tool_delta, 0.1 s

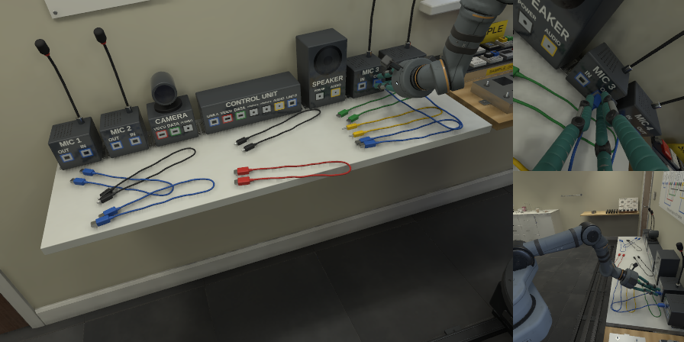R 321 573 1087, -24 45 86, -13 -89 43, 19. Base. Camera 1389, -7 63 78, 99 11 0

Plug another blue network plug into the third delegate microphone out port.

R500500499499500500490 B500500500
